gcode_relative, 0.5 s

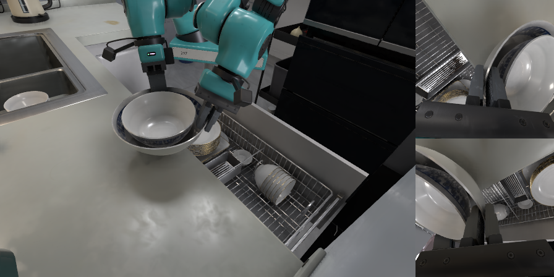R 735 -79 422, 26 20 -95, -89 -34 -31, 7. L 825 53 409, 39 -33 -86, 8 -91 40, 8. Camera 1197 105 708, -73 -8 -68, -16 98 6

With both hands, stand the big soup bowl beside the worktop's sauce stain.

T1 G91 G1 X35.2 Y-83.9 Z-14.8 A0.2 B-0.2 C0.5 S0.1
T2 G91 G1 X34.9 Y-83.2 Z-15.9 A0.0 B-0.1 C0.5 S0.1
